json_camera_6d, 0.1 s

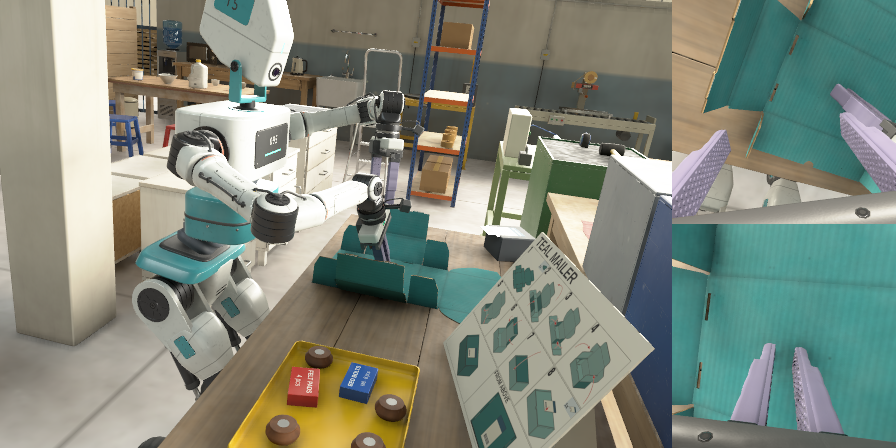R 129 116 1450, 22 79 57, -30 62 -73, 19. L 123 -70 1522, -9 98 18, 27 20 -94, 114. Base. Camera 579, 9 -94 -32
{"right": {"position": [0.129, 0.116, 1.450], "rotation": [0.928, 0.006, -0.373, -0.298, 0.615, -0.730], "gripper": 0.019}, "left": {"position": [0.123, -0.070, 1.522], "rotation": [0.958, 0.038, 0.283, 0.270, 0.197, -0.942], "gripper": 0.114}, "base": [0.000, 0.000, 0.000]}

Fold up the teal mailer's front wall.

{"right": {"position": [0.127, 0.131, 1.456], "rotation": [0.929, 0.016, -0.370, -0.302, 0.612, -0.731], "gripper": 0.020}, "left": {"position": [0.113, -0.062, 1.533], "rotation": [0.828, -0.056, 0.558, 0.555, 0.228, -0.800], "gripper": 0.128}, "base": [0.000, 0.000, 0.000]}
